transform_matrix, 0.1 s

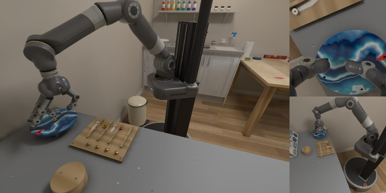R 640 258 105, -2 0 -100, 81 58 -2, 26, tips 0 -26 158, 30 125 157, 0 23 160, -30 120 161. Base. Camera 387 836 486, -20 -84 -50, -98 22 1
matrix: -0.579 0.815 -0.019 0.640 0.815 0.579 -0.002 0.258 0.009 -0.017 -1.000 0.105; gripper: 0.026; thumb: 0.000 -0.026 0.158; index: 0.030 0.125 0.157; middle: 0.000 0.023 0.160; ring: -0.030 0.120 0.161
base: 0.000 0.000 0.000

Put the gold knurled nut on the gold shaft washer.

matrix: -0.662 0.749 -0.010 0.578 0.749 0.662 -0.008 0.273 0.001 -0.013 -1.000 0.103; gripper: 0.025; thumb: 0.000 -0.025 0.158; ring: -0.030 0.124 0.157
